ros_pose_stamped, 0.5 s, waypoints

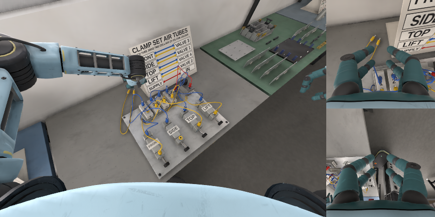R 444 -546 287, -8 12 -99, -83 -56 0, 25, tips 19 -20 131, 19 21 131, -19 20 131, -19 -21 131. L 590 160 169, 49 25 -83, 46 -89 0, 26, tips 19 21 131, 19 -21 131, -19 -21 131, -19 21 131. Base. Head 2 57. Camera 124 0 652, 54 2 -84, 3 -100 0
right_pose: {position: {x: 0.4438, y: -0.5458, z: 0.2865}, orientation: {x: -0.882, y: 0.465, z: 0.065, w: 0.034}}
right_gripper: {position: 0.0249}
right_thumb: {thumb_x: 0.0186, thumb_y: -0.0203, thumb_z: 0.1312}
right_index: {index_x: 0.0186, index_y: 0.0208, index_z: 0.1312}
right_middle: {middle_x: -0.0186, middle_y: 0.0204, middle_z: 0.1311}
right_ring: {ring_x: -0.0186, ring_y: -0.0207, ring_z: 0.1311}
left_pose: {position: {x: 0.5897, y: 0.1598, z: 0.1693}, orientation: {x: -0.931, y: -0.225, z: -0.280, w: 0.067}}
left_gripper: {position: 0.0258}
left_thumb: {thumb_x: 0.0186, thumb_y: 0.0209, thumb_z: 0.1310}
left_index: {index_x: 0.0186, index_y: -0.0211, index_z: 0.1312}
left_middle: {middle_x: -0.0186, middle_y: -0.0210, middle_z: 0.1310}
left_ring: {ring_x: -0.0186, ring_y: 0.0212, ring_z: 0.1309}
base: {forward: 0.0000, left: 0.0000, turn_left: 0.000}
head: {pan: 0.027, tilt: 1.002}

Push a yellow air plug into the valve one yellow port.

right_pose: {position: {x: 0.4439, y: -0.5457, z: 0.2864}, orientation: {x: -0.882, y: 0.465, z: 0.064, w: 0.034}}
right_gripper: {position: 0.0246}
right_ring: {ring_x: -0.0186, ring_y: -0.0204, ring_z: 0.1311}
left_pose: {position: {x: 0.6263, y: 0.1874, z: 0.1342}, orientation: {x: -0.904, y: 0.059, z: -0.423, w: -0.028}}
left_thumb: {thumb_x: 0.0186, thumb_y: 0.0215, thumb_z: 0.1310}
left_index: {index_x: 0.0186, index_y: -0.0207, index_z: 0.1310}
left_middle: {middle_x: -0.0186, middle_y: -0.0214, middle_z: 0.1309}
left_ring: {ring_x: -0.0186, ring_y: 0.0213, ring_z: 0.1309}
base: {forward: 0.0001, left: 0.0002, turn_left: 0.000}
